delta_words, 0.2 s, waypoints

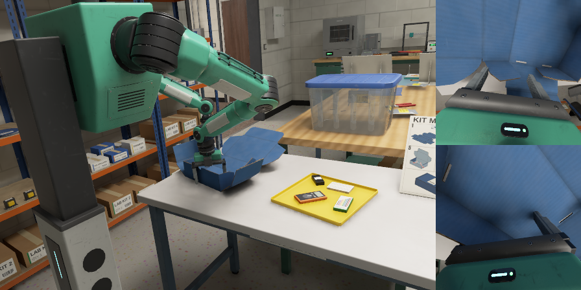R -84 577 1293, 2 100 1, 100 -2 1, 110. L -85 511 1488, -2 100 -2, -77 -3 -64, 89. Base. Camera 590, -3 31 95, 100 9 0

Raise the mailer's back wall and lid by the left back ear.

R right 2 down 7 away 1 cw 1 tipleft 1 L left 17 up 3 near 14 tipnear 1 tipleft 1 close 3 B500500500
